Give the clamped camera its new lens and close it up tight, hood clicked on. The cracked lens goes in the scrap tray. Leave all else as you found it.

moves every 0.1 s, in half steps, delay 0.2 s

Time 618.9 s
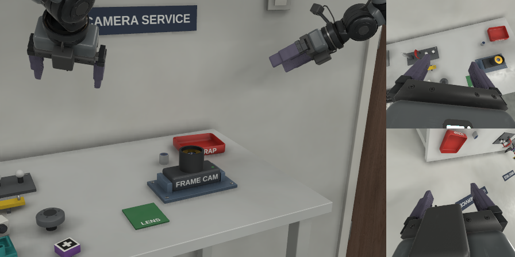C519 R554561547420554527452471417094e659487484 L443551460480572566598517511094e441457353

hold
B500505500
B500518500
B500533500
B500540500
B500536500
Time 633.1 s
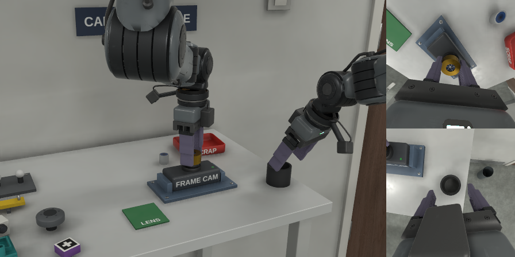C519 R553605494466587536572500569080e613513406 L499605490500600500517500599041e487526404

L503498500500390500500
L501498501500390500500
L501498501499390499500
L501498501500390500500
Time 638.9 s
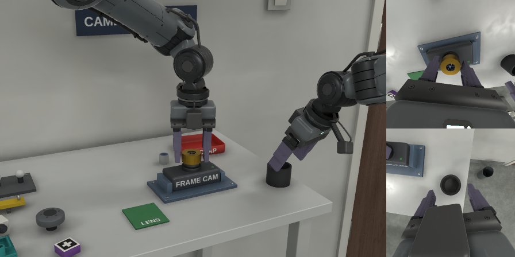C519 R553605494466587536572500569080e613513406 L500604491500600500599500488053e453502442

L501498501500600500500
L501498501500564500500
hold
hold
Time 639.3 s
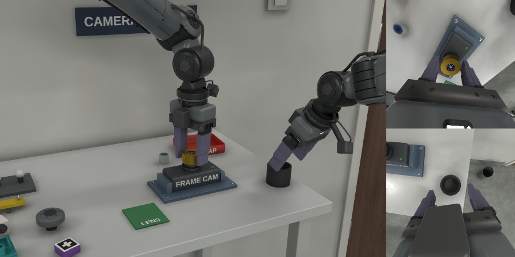C519 R553605494466587536572500569080e613513406 L500604491500600500569500428053e452496448

L500500500500500500460
L500500500500500500460
L500500500500500500460
hold
L500500500500500500460
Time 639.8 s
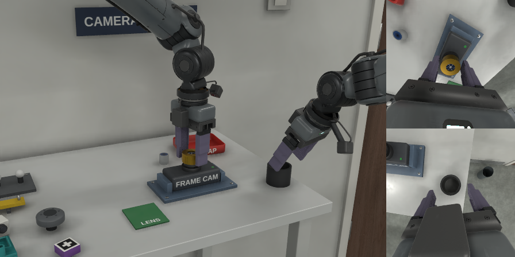C519 R553605494466587536572500569080e613513406 L500604491500600500568500427051e452496448

L500500500500500500490
L500500500500492500490
L500500500500452500490
L500500500500412500500
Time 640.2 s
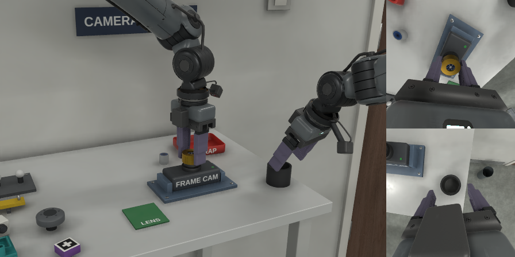C519 R553605494466587536572500569080e613513406 L500604491500600500568500427042e452496448

L500500500500394500500
L500500500500390500500e507536462
L501500499500390500500
L501500499500390500500
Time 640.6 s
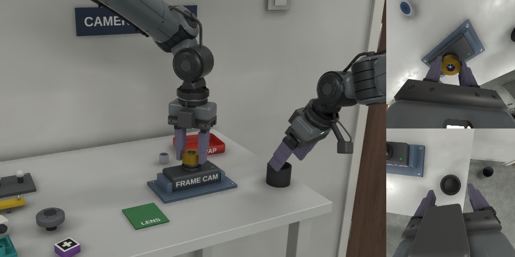C519 R553605494466587536572500569080e613513406 L499604491500600500599500484042e453503441

L501500499500390500500
L501500499500390500500
L501500499500392500500
L503500500500392500500
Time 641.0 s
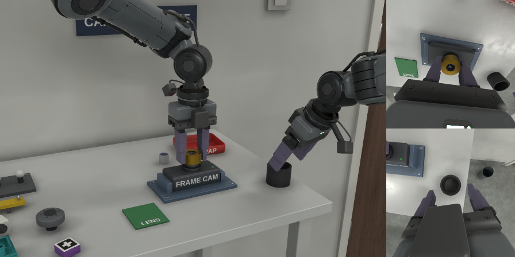C519 R553605494466587536572500569080e613513406 L499604491500600500578500563042e456510433

L503500500500390500500
L503500500500390500500
L503500500500390500500
L503500500500390500500
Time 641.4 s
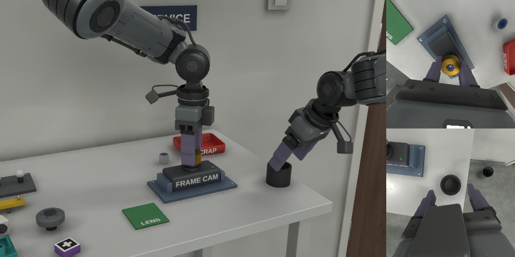C519 R553605494466587536572500569080e613513406 L499604490500600500506500600042e462516426

L501500501500392500500
L501500501500392500500
L501500501500390500500
L501500501500390500500
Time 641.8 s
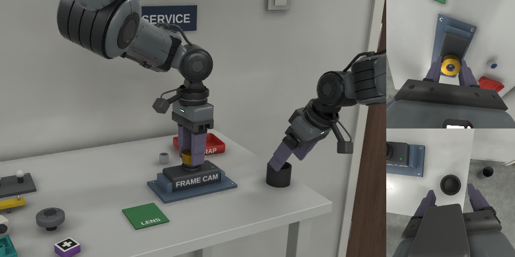C519 R553605493466587536572500569080e613513406 L499604490500600500430500571042e470521417

L501500501500390500500
L501500501500390500500
L501500501500390500500
L501500501500390500500
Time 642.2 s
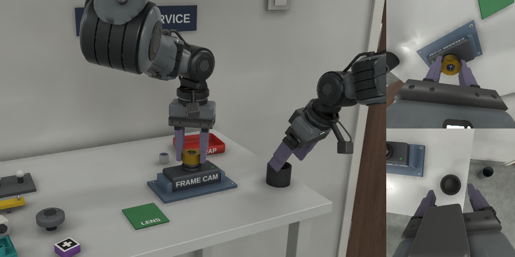C519 R553605493466587536572500569080e613513406 L499604490500600500400500496042e478525409

L501500501500390500500
L501500501500390500500
L500500500500390500500
L500500500500390500500
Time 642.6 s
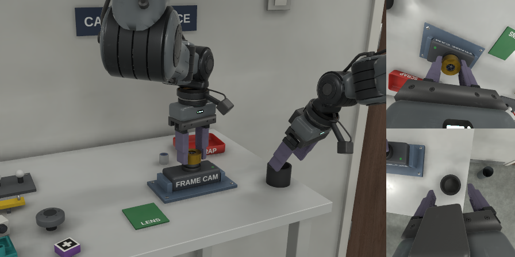C519 R553605494466587536572500569080e613513406 L500604490500600500437500423042e485526404

L500498500500390500500
L500498500500392500500
L500498500500392500500
L500498500500390500500e527496507
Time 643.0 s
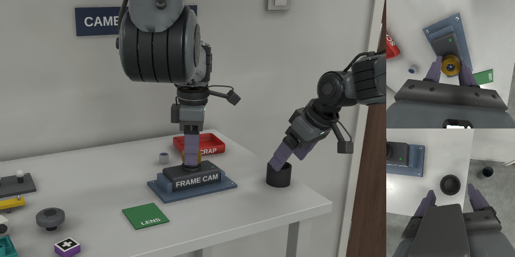C519 R553605494466587536572500569080e613513406 L500604490500600500515500401042e491526404

L500498500500390500500
L500498500500398500500
L500498500500436500500
hold
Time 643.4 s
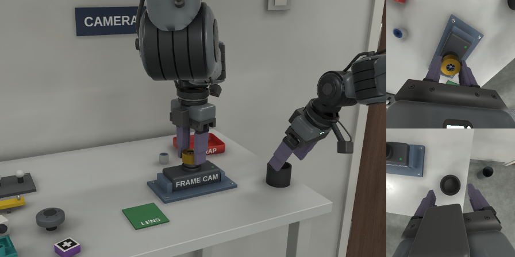C519 R553605494466587536572500569080e613513406 L500604491500600500583500444042e498525406

hold
hold
L499500499500500500500
hold
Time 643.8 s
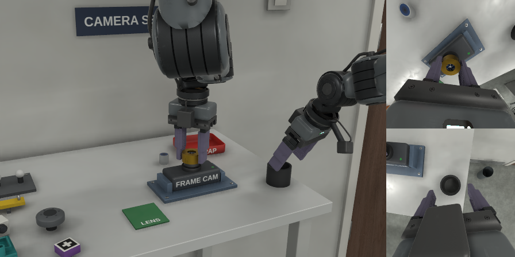C519 R553605494466587536572500569080e613513406 L500604491500600500592500461042e499525406

hold
hold
L499500499500502500511
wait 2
L500500500
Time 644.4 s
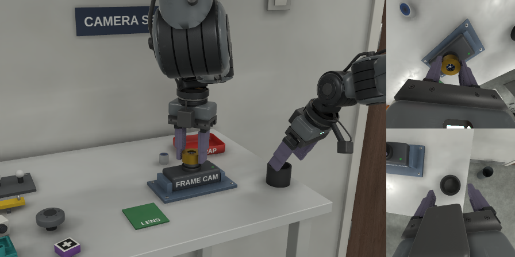C519 R553605494466587536572500569080e613513406 L500604491500600500592500462042e499525407

L503498503500504500500
L503498503500540500500
L500498503501584499500
L499498501501606499500
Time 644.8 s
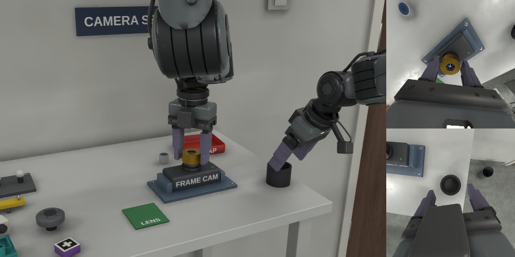C519 R553605494466587536572500569080e613513406 L500604490500600500587500451053e498525406

L500500500500610500500
L501500501500610500500
L500500500500608500500
L500500500500608500500
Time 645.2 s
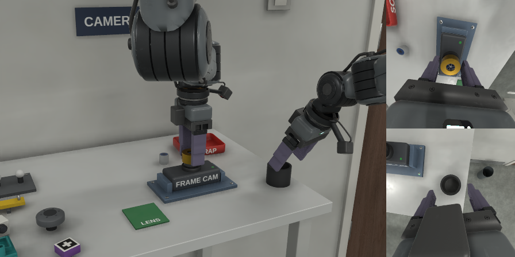C519 R553605494466587536572500569080e613513406 L500604491500600500523500403053e491526404

L500500500501608499500
L501500501500608497500
L500500500499608499500e469498514
L499500501500610500500
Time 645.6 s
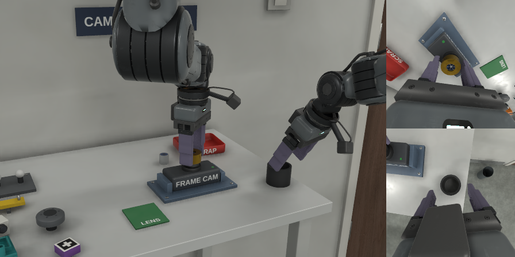C519 R553605493466587536572500569080e613513406 L500604490500600500443500418053e486526404

L499500501500610500500
L501500499500608500500
L503500500499608499500
L500500500499608499500
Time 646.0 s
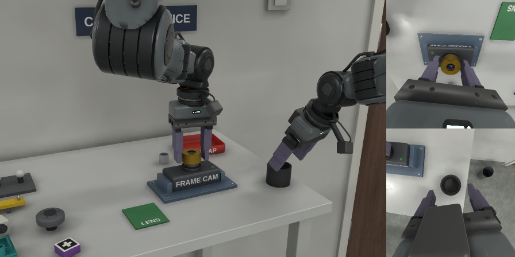C519 R553605494466587536572500569080e613513406 L500604491500600501401500487053e478525408

L499498501500608500500
L500500500500608500500
L500500500500610500500
L500500500499608499500
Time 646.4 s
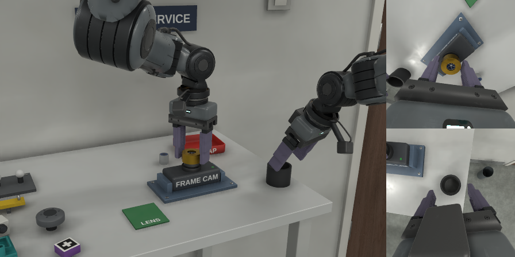C519 R553605493466587536572500569080e613513406 L500604491500600500424499565053e471522416

L500500500499608499500
L500500500500608500500
L500500500500608500500
L500500500500610500500
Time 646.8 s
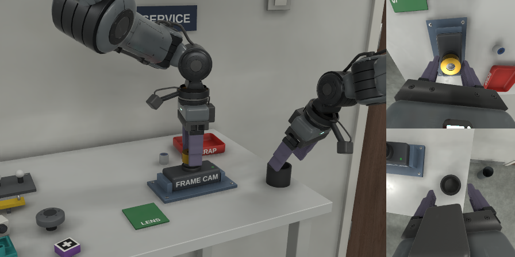C519 R553605494466587536572500569080e613513406 L500604491500600500487500599053e464518423

L501500501500610500500
L500500500500608500500
L500500500500608500500
L500500500500610500500
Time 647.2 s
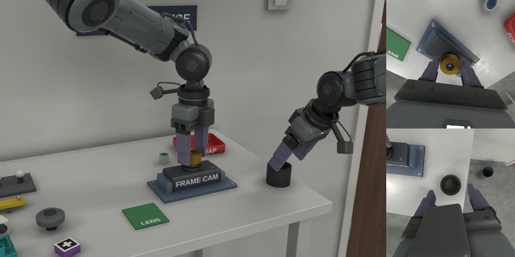C519 R553605494466587536572500569080e613513406 L500604491500600500573500569053e456510433

L500500500500606500500
L500498500500570500500
L500498500499528499500
hold
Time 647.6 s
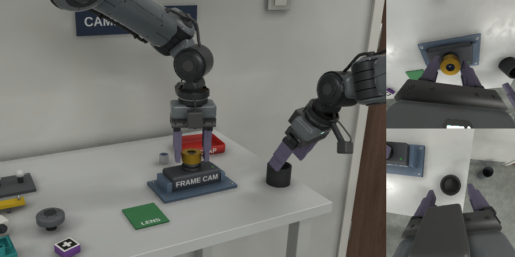C519 R553605494466587536572500569080e613513406 L499604491500600501600500504053e453504440

L501500501500500500460
L500500500500498500460
L500500500500498500460
hold
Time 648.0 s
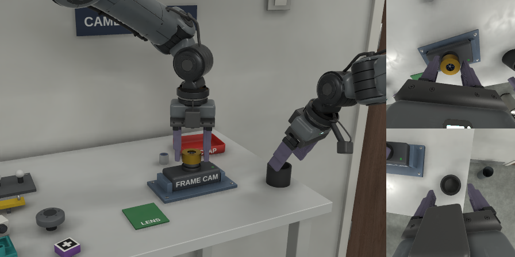C519 R553605494466587536572500569080e613513406 L500604490500600500600500501053e453504440

L500500500500500500460
L501500501500500500490
L501500501500496500490
L501500501500462500490
L501500501500418500500
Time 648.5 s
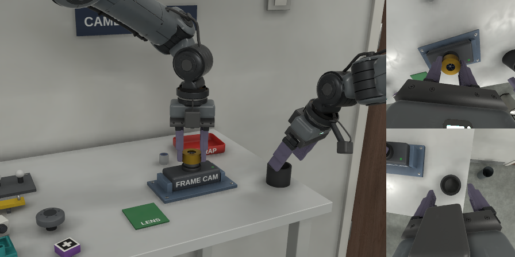C519 R553605493466587536572500569080e613513406 L499604490500600500600500502041e453504440

L501500501500396500500
L501500501500390500500
L501498501500390500500
L501498501500390500500
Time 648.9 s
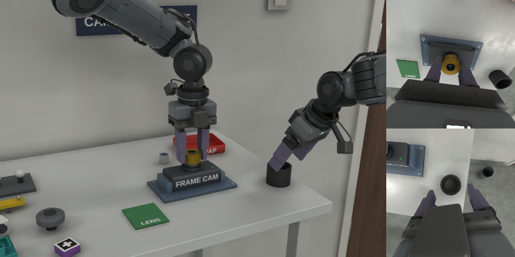C519 R553605493466587536572500569080e613513406 L500604490500600500587500550041e455508436

L501498501500390500500
L501498501500390500500
L501498501500390500500
L501498501500390500500e541530456
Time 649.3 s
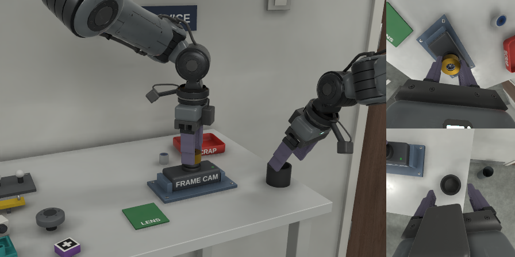C519 R553605493466587536572500569080e613513406 L500604490500600500510500599041e461515426

L501498501500390500500
L501498501500390500500
L501496501500390500500
L501496501500390500500
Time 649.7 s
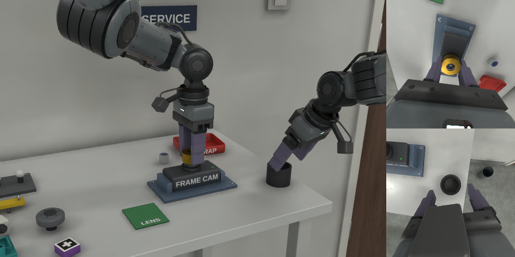C519 R553605493466587536572500569080e613513406 L500604491500600500433500574041e470521417

L501496501500392500500
L501496501500392500500
L501496501500390500500
L503496500500390500500
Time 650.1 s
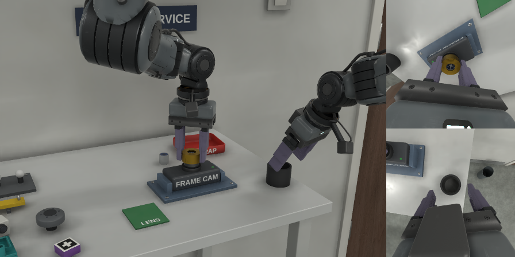C519 R553605493466587536572500569080e613513406 L499604491500600500400500500041e478525409

L503496500500390500500
L503496500500390500500
L503496500500390500500
L501494501500392500500
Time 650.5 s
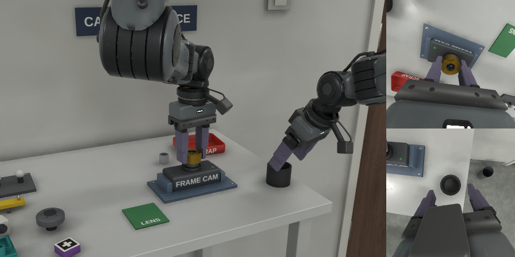C519 R553605494466587536572500569080e613513406 L499604490500600500434500425041e485526404

L501494501500392500500
L501494501500390500500
L501494501500390500500e523498500
L501494501500390500500
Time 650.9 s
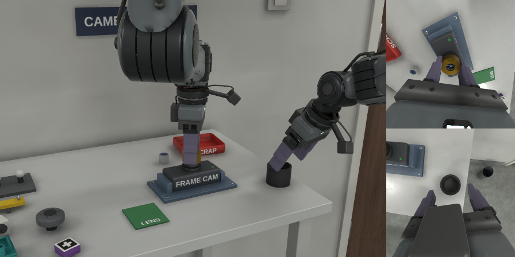C519 R553605494466587536572500569080e613513406 L499604490500600500511500401041e491526404

L501494501500390500500
L501494501500394500500
L501494501500430500500
L501498501501474501500
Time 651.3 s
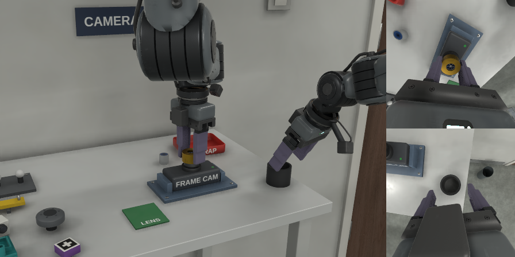C519 R553605494466587536572500569080e613513406 L499603490500600500581499442041e497525406

L500500500
L500500500500500500500
hold
hold
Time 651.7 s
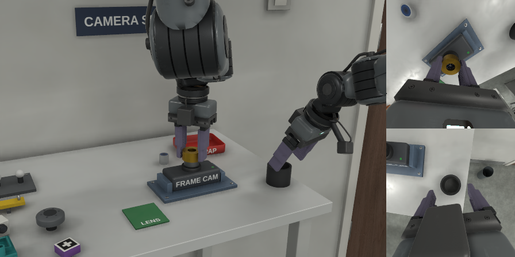C519 R553605493466587536572500569080e613513406 L500603490500600500592500461041e499525406

L500486500
L500468500
L490458496501496501500
L476456487506492503500
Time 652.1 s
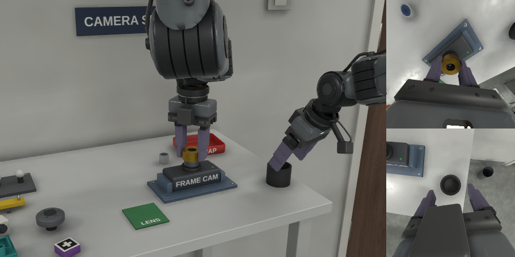C519 R553605494466587536572500569080e613513406 L500600491500600500592500461041e497525405

L454466473510484504500
L435478463514476506500
L448490473511482506500e479504448
L480498489e480500472
